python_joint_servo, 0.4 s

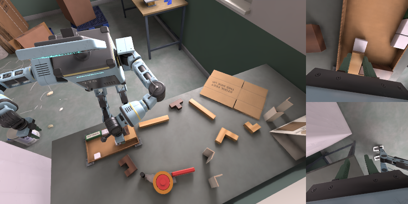R joints -17 94 40 125 89 -85 128, 373 -422 902, 0 -1 -100, -100 0 0, 44. L joints 109 27 -92 96 -98 84 -12, 510 102 837, 0 0 -100, -99 -16 0, 34. Torso joints 395. Base. Camera 880 288 1731, -56 6 -82, 21 98 -6
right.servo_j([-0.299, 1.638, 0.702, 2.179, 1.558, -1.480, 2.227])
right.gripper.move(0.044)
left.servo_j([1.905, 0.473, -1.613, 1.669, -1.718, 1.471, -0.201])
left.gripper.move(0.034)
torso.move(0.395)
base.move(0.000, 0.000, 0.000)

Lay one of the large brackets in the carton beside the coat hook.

left.servo_j([1.900, 0.478, -1.611, 1.671, -1.720, 1.462, -0.204])
left.gripper.move(0.049)
